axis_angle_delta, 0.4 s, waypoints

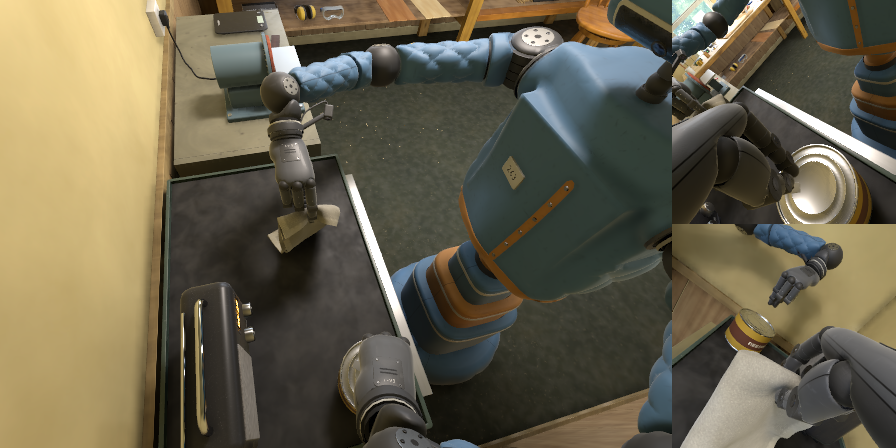R 593 -56 153, 2 34 -94, 6 94 34, 0, tips 16 50 121, 26 69 124, 6 45 63, -14 43 56. L 538 261 158, 0 1 -100, 34 94 0, 0, tips 13 -42 122, 24 -50 125, 6 -44 69, -13 -41 61. Camera 644 303 670, -17 -51 -84, -97 25 4

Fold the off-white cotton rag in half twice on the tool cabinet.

right position: 0.0 5.2 -4.1; rotation: 0.30 -0.05 0.95 2.7; thumb: 0.3 1.1 -0.5; index: -0.1 -1.4 -0.4; middle: 0.0 0.0 0.0; ring: 0.0 0.0 0.0
left position: 0.0 0.0 0.0; thumb: 0.2 -0.2 -0.1; index: 0.0 0.1 0.0; middle: 0.0 0.0 0.1; ring: 0.0 0.0 0.0
